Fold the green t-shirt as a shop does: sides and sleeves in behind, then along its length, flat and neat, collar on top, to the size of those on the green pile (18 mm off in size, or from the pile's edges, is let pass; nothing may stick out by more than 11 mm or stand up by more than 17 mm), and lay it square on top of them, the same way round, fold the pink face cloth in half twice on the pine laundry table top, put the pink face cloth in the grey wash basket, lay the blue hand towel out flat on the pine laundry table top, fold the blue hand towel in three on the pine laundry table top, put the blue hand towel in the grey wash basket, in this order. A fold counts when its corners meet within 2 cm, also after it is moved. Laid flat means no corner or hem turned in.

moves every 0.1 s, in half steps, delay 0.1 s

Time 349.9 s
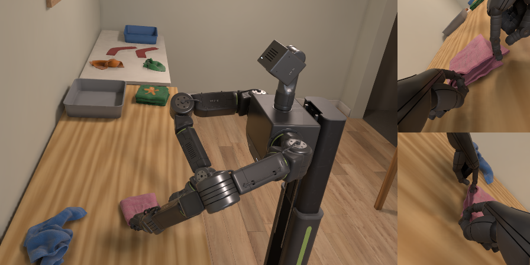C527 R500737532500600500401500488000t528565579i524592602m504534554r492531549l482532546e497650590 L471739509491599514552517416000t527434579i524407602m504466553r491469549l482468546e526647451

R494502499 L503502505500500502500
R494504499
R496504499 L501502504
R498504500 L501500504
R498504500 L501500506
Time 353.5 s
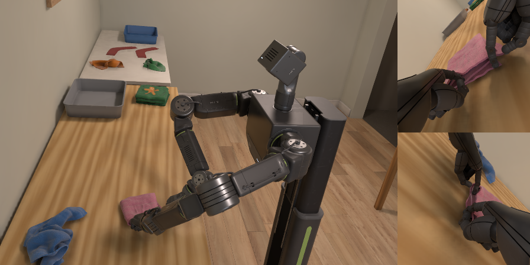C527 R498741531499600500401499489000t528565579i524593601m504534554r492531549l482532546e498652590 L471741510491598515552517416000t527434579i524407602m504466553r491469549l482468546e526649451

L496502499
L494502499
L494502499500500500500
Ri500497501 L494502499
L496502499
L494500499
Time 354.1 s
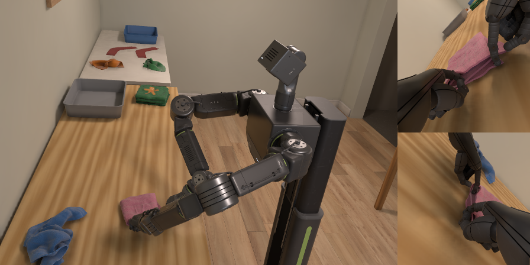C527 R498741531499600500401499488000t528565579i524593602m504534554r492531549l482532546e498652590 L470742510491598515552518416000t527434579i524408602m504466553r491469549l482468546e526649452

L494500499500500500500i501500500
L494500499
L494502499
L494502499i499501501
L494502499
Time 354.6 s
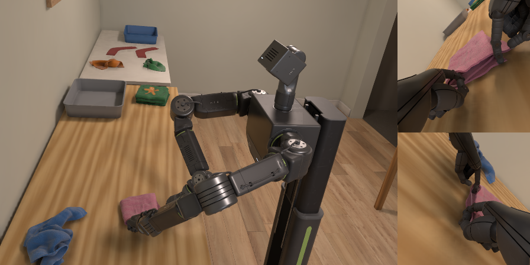C527 R498741531499600500401499488000t528565579i524592602m504534554r492531549l482532546e498652590 L469742510491598515552518416000t527434579i525407601m504466553r491469549l482468546e525650453

L496500499
Ri500497502 L496500499
L494500499i498502501
L494502499i498503501
R500504502i500497501
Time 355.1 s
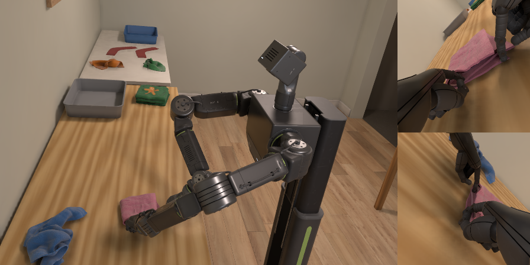C527 R498741531499600500401499488000t528565579i524593602m504534554r492531549l482532546e498652590 L467742509491598515552518416000t527434579i525407602m504466553r491469549l482468546e524650454

Ri500498500
L500500500
Ri500497501 Li498503501
hold
Li498504501
L498502500
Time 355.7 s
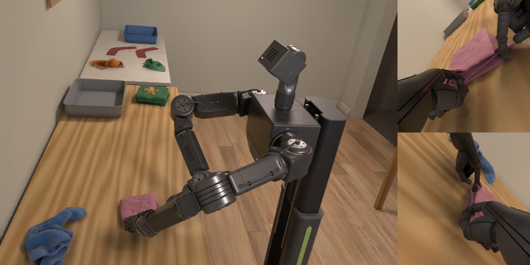C527 R498741531499600500401499488000t528565579i524592602m504534554r492531549l482532546e498652590 L467742509491598515552518416000t527434579i524407602m504466553r491469549l482468546e524650454

hold
L496500499
Ri499497501 L496500499
L494500499
L494502499
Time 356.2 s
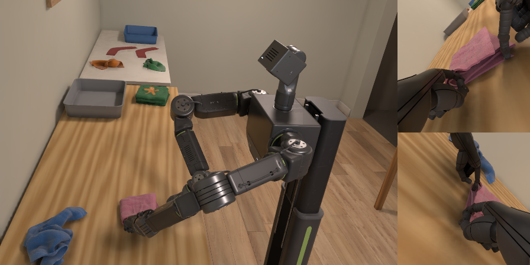C527 R498741531499600500401499488000t528565579i524592602m504534554r492531549l482532546e498652590 L466742509491598516551518416000t527434579i524408602m504466553r491469549l482468546e524650455

L494500499498498499500
hold
L496500501
hold
hold
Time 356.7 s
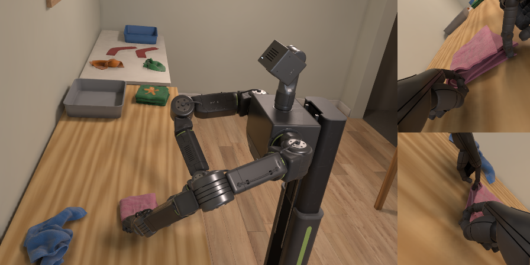C527 R498741531499600500401499488000t528565579i524593602m504534554r492531549l482532546e498652590 L465742509491598515552517416000t527434579i524409602m504466553r491469549l482468546e523650456

Li499501501
hold
Ri500496501
hold
L500502502i498501500
L500504502
Li498500500
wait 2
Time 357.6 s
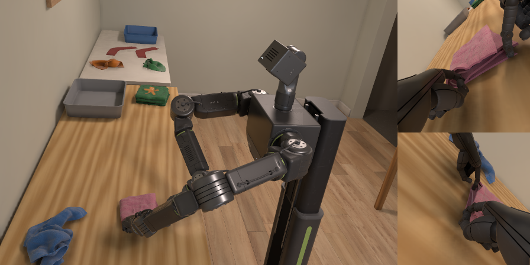C527 R498741531499600500401499488000t528565579i524593602m504534554r492531549l482532546e498652590 L464742509491598515552518416000t527434579i524408602m504466553r491469549l482468546e523650456

R504498499
R506490499501500496500
R505480497 L500504502
R503472497
R501468496i500501500
R497468497i500503499
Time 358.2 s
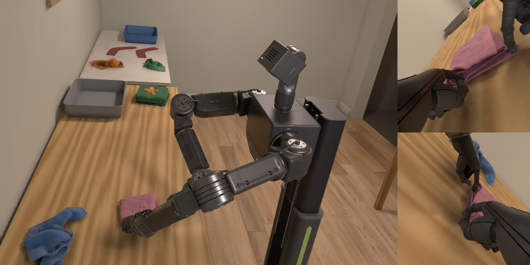C527 R499738531501600500401501488000t528565579i524589603m504534554r492531549l482532546e498650590 L464742509491598515552518416000t527434579i524407602m504466553r491469549l482468546e523650456

R490476502
R485482506 Li499503501
R480490511
R475492516 Li499503502
R476496518 L500504502
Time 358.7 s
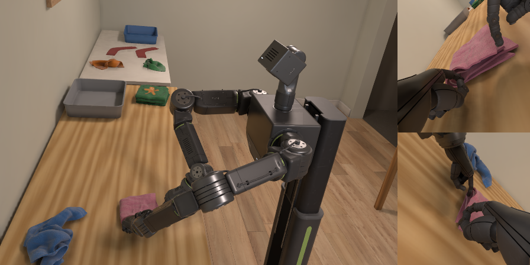C527 R496733531501600500401501488000t528565579i524592602m504534554r492531549l482532546e497646592 L464742509491598515552518416000t527434579i524407601m504466553r491469549l482468546e523650456

R477496518
R484498512 Li500504501
Li500503501
Li500504501
hold
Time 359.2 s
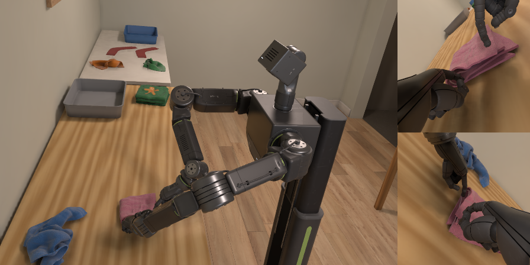C527 R492732534501600500401501488000t528565579i524592602m504534554r492531549l482532546e497644595 L464742509491598515552518417000t527434579i524407602m504466553r491469549l482468546e523650456

Li499505501
R500500502
R500504502
R499508502
R499510502500500502500 L502504501i499506502
R498510500
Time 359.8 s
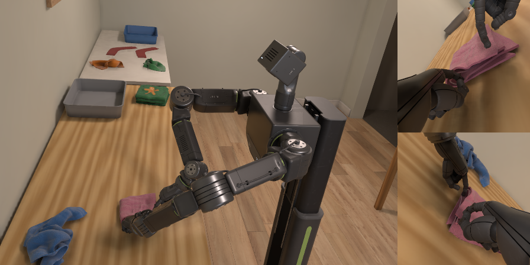C527 R491733534501600500401501488000t528565579i524592602m504534554r492531549l482532546e497645595 L464742509491598515552518417000t527434579i524407601m504466553r491469549l482468546e523651456

R500510500
R500510502 Li500506503
R500510502
R500510502 L502506501
R500510502
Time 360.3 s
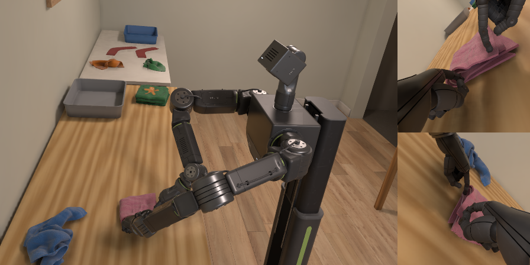C527 R491736534500600501401500488000t528565579i524592602m504534554r492531549l482532546e497647595 L464742509491598516552518417000t527434579i524407602m504466553r491469549l482468546e523651456

R500510502 L502504501i499507502
R500508502
R500506502 L502506501
R505504503
R509502502
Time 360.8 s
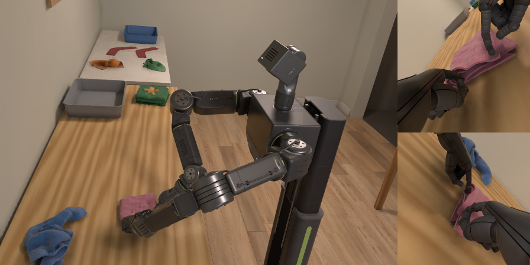C527 R491738534500600500401500488000t528565579i524592602m504534554r492531549l482532546e497648594 L464742509491598516552518417000t527434579i524407602m504466553r491469549l482468546e523651456

R509502502
R506502501498500500500
Ri500498501
R502500501
Ri500497502
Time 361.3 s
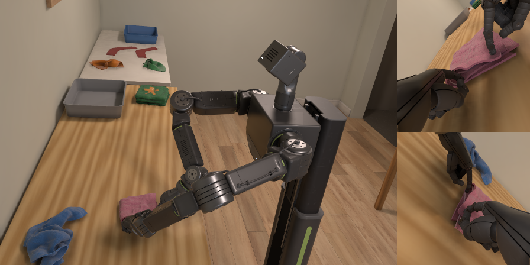C527 R492738534500600499401499488000t528565579i524595601m504534554r492531549l482532546e497649594 L464742509491598516552518417000t527434579i524407602m504466553r491469549l482468546e523651456

Ri500496502 Li499507502
R502500501
R507500503
R509500502i500496501
R509500502502498500500i500495501 Li499508503
R509500502
R509500502i499496501
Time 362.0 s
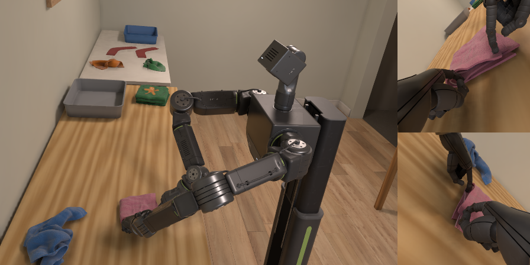C527 R493738534499600500401499488000t528565579i525592602m504534554r492531549l482532546e497649594 L464743509491598516552518417000t527434579i524407601m504466553r491469549l482468546e523651456

R509502502
R509502502i499498501
R509500502
R508500500
R508500500i500498501
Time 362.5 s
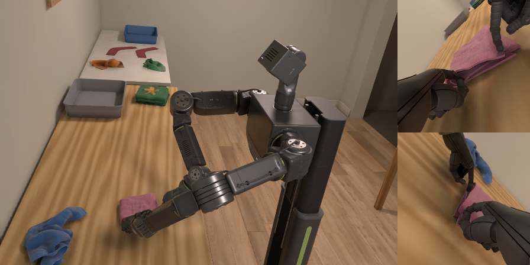C527 R495738534499600500401499487000t528565579i524592602m504534554r492531549l482532546e497649594 L464742509491598516552518417000t527434579i524407602m504466553r491469549l482468546e523651456

R509500502
R509500502
R507500503
hold
R502500501
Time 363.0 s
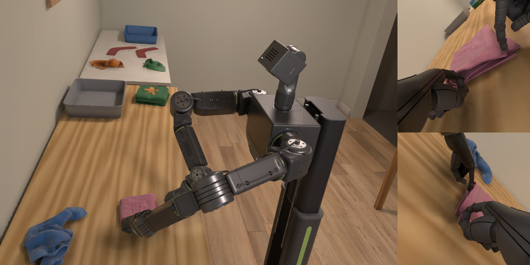C527 R496738534499600500401500488000t528565579i524592602m504534554r492531549l482532546e497649593 L464742509491598516552518417000t527434579i524407602m504466553r491469549l482468546e523651456

hold
Li499509503
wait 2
R500492500500502498500i500499500
R500486500
R496484501
R492484502i500501500
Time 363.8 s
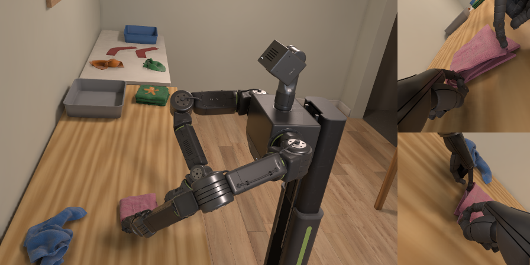C527 R497736534500600500401500488000t528565579i524591602m504534554r492531549l482532546e497648593 L464742509491598516552518417000t527434579i524408602m504466553r491469549l482468546e523651456

R484486504
R481490505
R477494506
R479496505
R485498506
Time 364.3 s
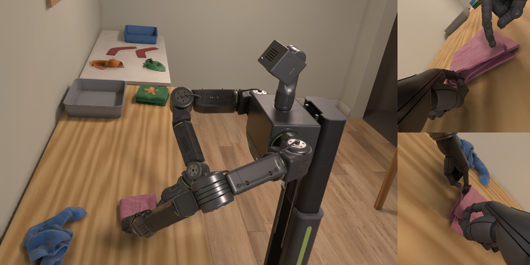C527 R492734535500600500401500488000t528565579i524592602m504534554r492531549l482532546e497646595 L464742509491598516552518417000t527434579i524408602m504466553r491469549l482468546e523651456

hold
hold
hold
R500500498 Li498508502
R497502497
R495504495
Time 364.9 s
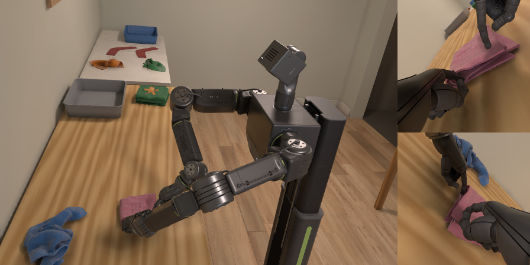C527 R491734535500600500401500488000t528565579i524592602m504534554r492531549l482532546e497646596 L464742509491598516552518417000t527434579i524408602m504466553r491469549l482468546e523651456

R495506495
R495506497
R497504497
R498504499 Li499509503
R498506499
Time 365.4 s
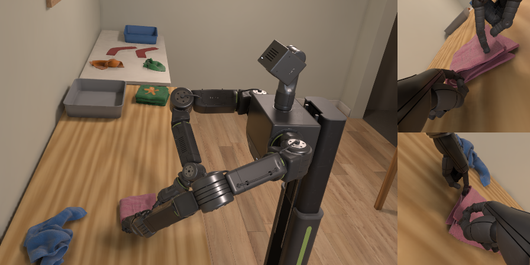C527 R490735534500600500401501488000t528565579i524592602m504534554r492531549l482532546e497646595 L464742509491598516552518417000t527434579i524408602m504466553r491469549l482468546e523651456

R498506500
R500506500
R500508500
R502508500
R502508501
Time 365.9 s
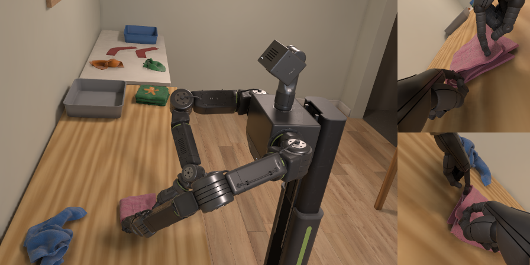C527 R489737534500600500401500488000t528565579i524592602m504534554r492531549l482532546e497648595 L464742509491598516552518417000t527434579i524408602m504466553r491469549l482468546e523651456

R502508501
R502506501i500500499
R504504501
R506502501 Li499509503
R508502500i500499501
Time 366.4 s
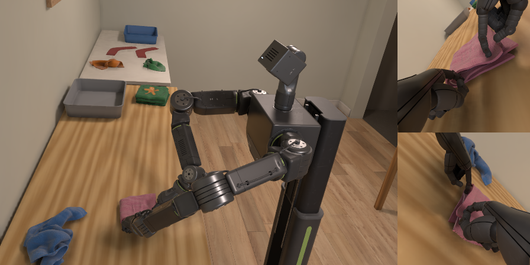C527 R490738534500600500401500489000t528565579i524594601m504534554r492531549l482532546e497649595 L464742509491598516552518417000t527434579i524408602m504466553r491469549l482468546e523651456

R511502502
R511500502i500497502
R511500502i500495502
R510500500
R510502500i500494502
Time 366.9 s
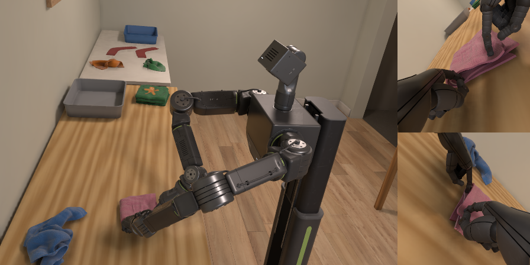C527 R491738534500600500401500488000t528565579i524596601m504534554r492531549l482532546e497649594 L464742509491598516552518417000t527434579i524408602m504466553r491469549l482468546e523651456

R510502500i500494502
R511500502i500493502
R511500502i500493503
R511500502
R511502502
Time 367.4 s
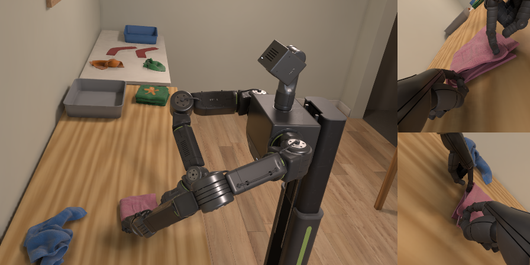C527 R493738534500600500401500489000t528565579i525593602m504534554r492531549l482532546e497649594 L464742509491598516552518417000t527434579i524408602m504466553r491469549l482468546e523651456

hold
hold
Ri499494502
Ri499493502
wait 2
R502500501
R502494501
R500486502
R495482503
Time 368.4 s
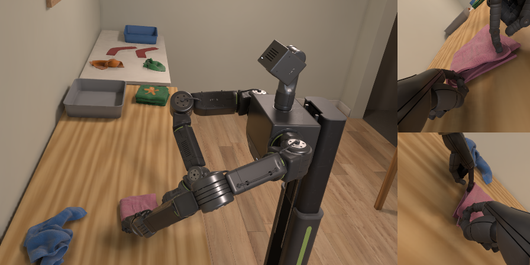C527 R494738534500600500401500488000t528565579i524592602m504534554r492531549l482532546e497649594 L464742509491598516552518417000t527434579i524408602m504466553r491469549l482468546e523651456

R491478504500498500500
R487480507i500499500
R485484508i500504499
R489492505i500505498
R495496503i500505499
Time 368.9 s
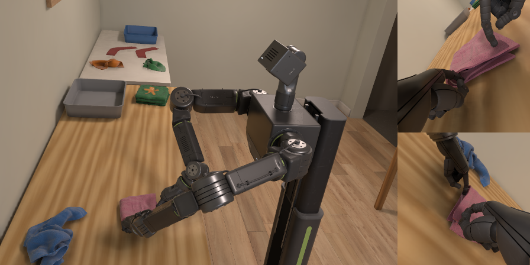C527 R492734534500600500401500488000t528565579i524588603m504534554r492531549l482532546e497646596 L464742509491598516552518417000t527434579i524408602m504466553r491469549l482468546e523651456

hold
hold
hold
R505500505500502500500 L506500499496502499500
R511500510 L509494494
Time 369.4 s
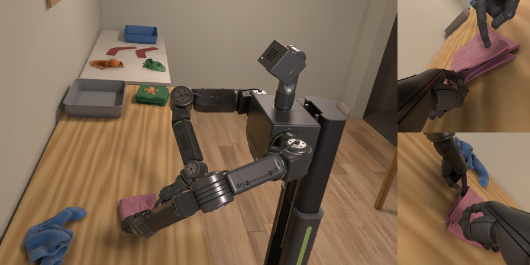C527 R491733535500600500401500488000t528565579i524593602m504534554r492531549l482532546e496645596 L464742509491598516552518417000t527434579i524408602m504466553r491469549l482468546e523651456

R515500511 L513492485
R517500510 L515492478
R519502510 L523496482
R519502510 L528498489498502499500i500503501
R519504510 L539500499498506499500i500501500
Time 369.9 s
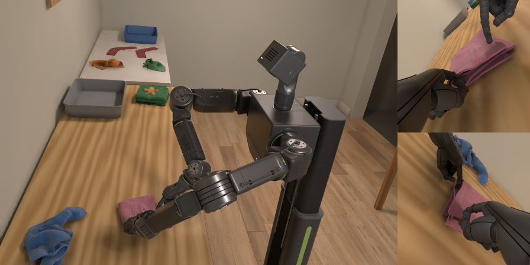C527 R494734537500600500401500488000t528565579i524593602m504534554r492531549l482532546e496646597 L467741505491599514551517416000t527434579i523413604m504466553r491469549l482468546e525648453

R519504510 L548500503498508499500i500499500
R517504510 L555500506500510500500
R514504509 L557502507500510500500i501499500
R512506505 L555502507500510500500i501499499
R509510504 L549502509500508498500i501499499
